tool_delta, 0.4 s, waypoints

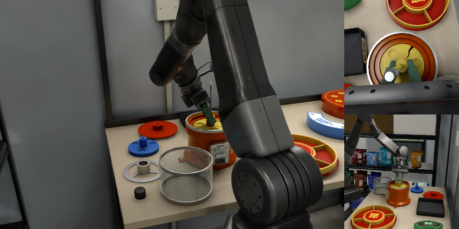R 110 425 989, 46 88 10, 21 0 -98, 25. Camera 1364, -1 38 92, 100 3 0

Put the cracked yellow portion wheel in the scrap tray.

R531500441500500500475
